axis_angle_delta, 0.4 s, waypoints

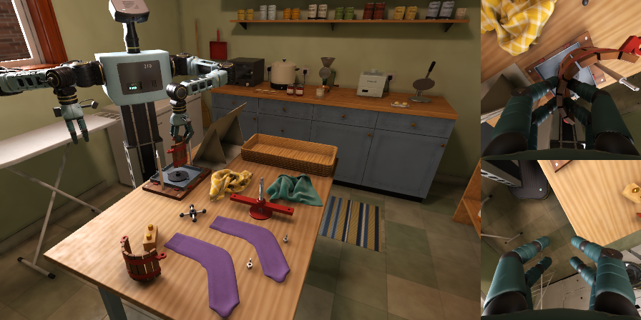R 362 -325 328, 0 0 -100, 100 4 0, 30, tips 19 -23 131, 19 23 131, -19 22 131, -19 -23 131. L 408 62 238, -1 1 -100, 4 -100 -1, 2, tips 19 9 130, 19 -9 131, -19 -8 131, -19 11 130. Base. Camera 1482 -336 725, -74 49 -47, 55 83 0

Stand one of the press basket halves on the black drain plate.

right position: 0.0 0.1 0.0; gripper: 3.0; index: 0.0 0.0 0.0; middle: 0.0 0.0 0.0; ring: 0.0 0.0 0.0
left position: -0.3 -2.0 -0.3; rotation: -0.19 -0.04 -0.98 2.9; gripper: 0.0; thumb: 0.1 -3.4 -2.5; index: 0.0 4.7 -4.9; middle: -0.1 4.6 -5.0; ring: 0.0 -4.6 -4.7
base: 0.0 0.0 0.0
